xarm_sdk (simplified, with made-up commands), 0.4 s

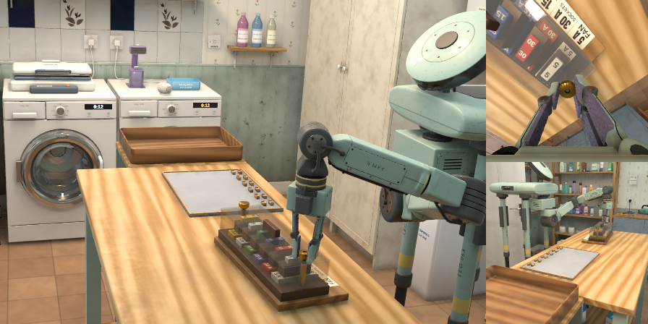R 627 260 124, 0 1 -100, -76 65 0, 24. Base. Camera 1184 1472 708, -30 -91 -28, -95 30 6
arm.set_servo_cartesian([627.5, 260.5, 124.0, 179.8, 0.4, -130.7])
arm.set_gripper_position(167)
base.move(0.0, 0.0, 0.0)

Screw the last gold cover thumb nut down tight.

arm.set_servo_cartesian([627.3, 260.1, 124.9, 179.4, -0.1, -179.3])
arm.set_gripper_position(100)
